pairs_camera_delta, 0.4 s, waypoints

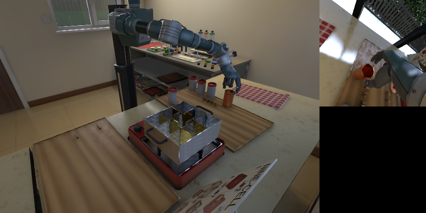R 403 -100 957, 2 87 50, 46 44 -78, 65, tips 14 6 124, 24 86 125, 6 87 125, -10 40 66, -21 39 59. Base. Camera 1277, -2 -86 -50

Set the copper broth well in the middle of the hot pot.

position x=+1 y=+13 z=+10 rotation rx=-0.2 ry=+0.4 rz=+0.3 grip=-1 thumb thumb_x=+0 thumb_y=+1 thumb_z=+0 index index_x=+0 index_y=+0 index_z=+0 middle middle_x=+0 middle_y=+0 middle_z=+0 little little_x=+0 little_y=+0 little_z=+0
